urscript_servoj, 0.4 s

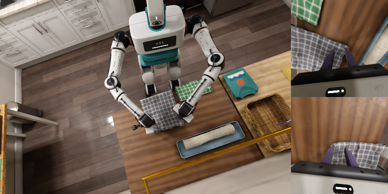R joints 85 20 -90 58 88 -87 -58, 589 -160 866, -3 0 -100, -99 -10 3, 42. L joints 96 10 -111 61 108 -73 -6, 566 54 870, -1 -7 -100, 79 61 -5, 43. Torso joints 345. Base. Camera 785 -66 1976, -36 -8 -93, 14 98 -14
servoj([1.4914, 0.3446, -1.5781, 1.0037, 1.5405, -1.5238, -1.0140]) # right
rq_move(172) # right
servoj([1.6756, 0.1773, -1.9312, 1.0638, 1.8903, -1.2770, -0.0960]) # left
rq_move(170) # left
set_torso([0.345])
set_base([0.000, 0.000, 0.0000])

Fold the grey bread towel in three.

servoj([1.4848, 0.3368, -1.5807, 0.9969, 1.5279, -1.5064, -1.0129]) # right
servoj([1.6411, 0.1291, -1.9061, 0.9793, 1.8465, -1.3225, -0.4170]) # left
